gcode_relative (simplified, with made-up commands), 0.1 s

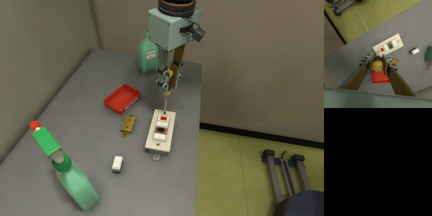R 943 -181 213, 0 -1 -100, 59 81 -1, 31. Base. Camera 903 312 631, 8 -67 -74, -98 -17 5

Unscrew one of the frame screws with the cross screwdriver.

G91 G1 X-0.3 Y0.2 Z0.1 A0.2 B-0.3 C8.9 S0.2
